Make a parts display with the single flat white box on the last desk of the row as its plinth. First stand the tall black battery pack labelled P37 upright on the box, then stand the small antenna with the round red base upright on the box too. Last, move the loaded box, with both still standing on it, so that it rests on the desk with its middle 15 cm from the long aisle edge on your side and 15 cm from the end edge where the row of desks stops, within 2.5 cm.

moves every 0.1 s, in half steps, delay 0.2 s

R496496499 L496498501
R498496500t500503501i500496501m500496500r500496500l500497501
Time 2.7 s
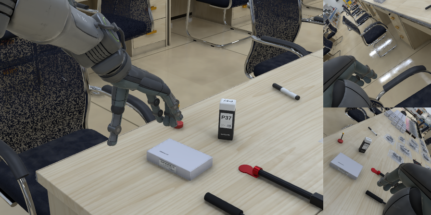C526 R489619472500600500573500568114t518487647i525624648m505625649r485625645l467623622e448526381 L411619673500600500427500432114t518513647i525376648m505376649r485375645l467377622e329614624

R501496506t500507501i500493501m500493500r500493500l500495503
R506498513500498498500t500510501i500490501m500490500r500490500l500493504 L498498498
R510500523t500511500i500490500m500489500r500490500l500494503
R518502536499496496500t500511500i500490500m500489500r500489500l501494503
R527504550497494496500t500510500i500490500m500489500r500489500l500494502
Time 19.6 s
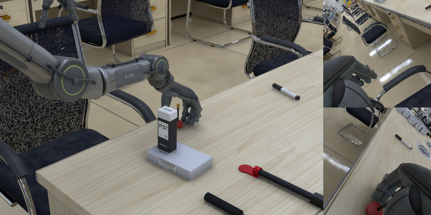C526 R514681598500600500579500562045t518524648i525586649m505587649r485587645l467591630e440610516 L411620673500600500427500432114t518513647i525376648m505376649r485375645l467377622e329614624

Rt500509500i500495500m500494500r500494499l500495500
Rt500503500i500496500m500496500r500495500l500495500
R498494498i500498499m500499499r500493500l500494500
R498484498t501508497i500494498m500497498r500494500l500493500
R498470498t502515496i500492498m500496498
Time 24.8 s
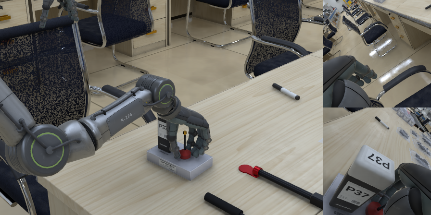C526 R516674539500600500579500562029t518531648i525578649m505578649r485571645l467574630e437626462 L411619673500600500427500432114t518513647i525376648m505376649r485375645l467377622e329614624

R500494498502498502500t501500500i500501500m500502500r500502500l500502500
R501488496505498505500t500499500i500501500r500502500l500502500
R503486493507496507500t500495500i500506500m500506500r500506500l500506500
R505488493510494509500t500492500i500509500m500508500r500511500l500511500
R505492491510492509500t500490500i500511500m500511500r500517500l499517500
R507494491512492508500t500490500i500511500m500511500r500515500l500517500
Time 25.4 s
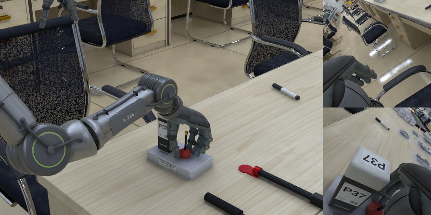C526 R517672539497600503578501563037t518527648i525582649m505582649r485576645l467578630e439625459 L411619673500600500427500432114t518513647i525376648m505376649r485375645l467377622e329614624

R505494493512494508500t500490500i500511500m500511500r500513500l500515500
R507494493512494510500t500489500i500511500m500511500r500513500l502509500
R505496493510494511500t500489500i500511500m500511500r500513500l501510499
R507494493510494511500t500489500i500511500m500511500r500513500l500510498
R505496491510494509500t500489500i500511500m500511500r500512500l500510497
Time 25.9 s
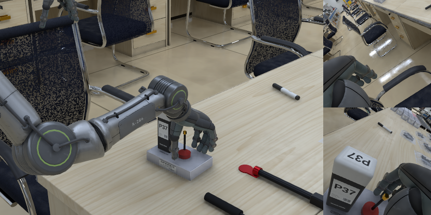C526 R518672538489599511574501568074t518510648i525601649m505602650r485601645l468603630e443622455 L411619673500600500427500432114t518513647i525376648m505376649r485375645l467377622e329614624

R505496493512494508500t500489500i500511500m500511500r500511500l499510496
R507496491512492508500t500488500i500510500m500511500r500511500l500509496
R507494493510492509500t500489499i500510499m500511499r500510500l500508496
R507496491510494511500t500492499i500508499m500509500r500509500l500506497
R507496491510494511500m500506500l500504498
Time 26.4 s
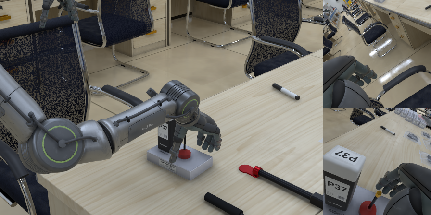C526 R520671536481597518570500572110t518492648i525619649m505619650r485620645l467618625e447618453 L411619673500600500427500432114t518513647i525376648m505376649r485375645l467377622e329614624

R507496491510494509500
R505494493509496507500l500501499
hold
hold
Rl500499501
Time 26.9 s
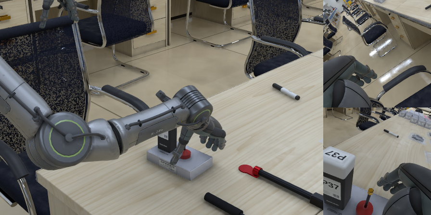C526 R521671535475594523567500574114t518488647i525624648m505625650r485625645l467622623e451616452 L411619673500600500427500432114t518513647i525376648m505376649r485375645l467377622e329614624

hold
hold
R498506500l500501499
R498518498500498500500
R496530499l500502499
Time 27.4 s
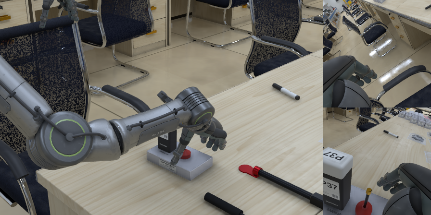C526 R521671535475594523567500574114t518488647i525624648m505625650r485625645l467621623e451616452 L411619673500600500427500432114t518513647i525376648m505376649r485375645l467377622e329614624

R496536499l500500501
R496534501l500499501
R498526500l500499500
R498514500l500501500
hold
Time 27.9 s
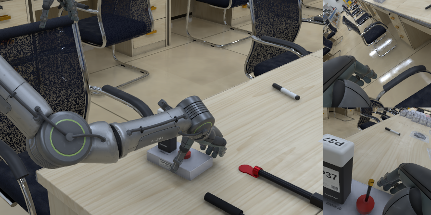C526 R521678535474594523567500575114t518488647i525624648m505625650r485625645l467623623e450617454 L411619673500600500427500432114t518513647i525376648m505376649r485375645l467377622e329614624

hold
hold
hold
Rt500505501i500498501m500498500r500499500l500499501
R496496501t500509501i500495501m500495500r500495500l500497502
Rt500511501i500492501m500491500r500492500l500494503
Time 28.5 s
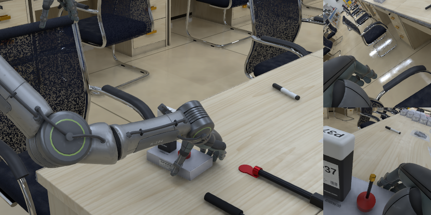C526 R521679535474594523567500575114t518489647i525624649m505625650r485625645l467623622e450617455 L411619673500600500427500432114t518513647i525376648m505376649r485375645l467377622e329614624

Rt500505500i500491500m500490500r500490500l500492504
Rt500504500i500491500m500489500r500490500l500492504
Rt500504500i500502500m500496500r500496500
R498496498t500505501i500499501m500501500r500496500l501499500
R496496499t500519501i500492501m500499500r500499500l501499500
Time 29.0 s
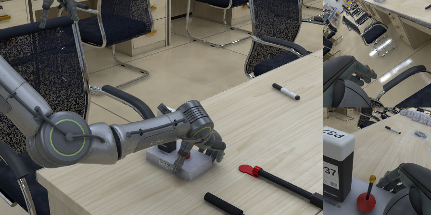C526 R521679535474594523567500575098t518498648i525615650m505613649r485613645l467612628e450617455 L411619673500600500427500432114t518513647i525376648m505376649r485375645l467377622e329614624

R489496498t501531500i499483501m500493500r500497500
R479496495500502500500t501534499i499483501m500491500r500496500
R462496492i499482501m501490500r501495500l499503499
R447496488500502500500m501489500l499503499
R431496485500502500500t500530499i500482501r501494500
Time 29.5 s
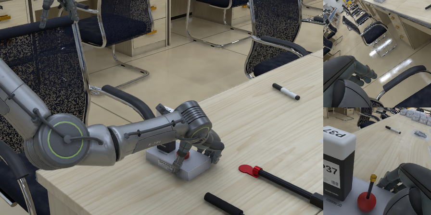C526 R518679534474594523567500574093t519503649i525613650m504613649r485613645l468608629e447618452 L411620673500600500427500432114t518513647i525376648m505376649r485375645l467377622e329614624

R420496483500504500500t499529499m500491500
R410496481500504500500
R403496480500504500500
R399496478500504500500t499528499i500484501
R399498478500504502500
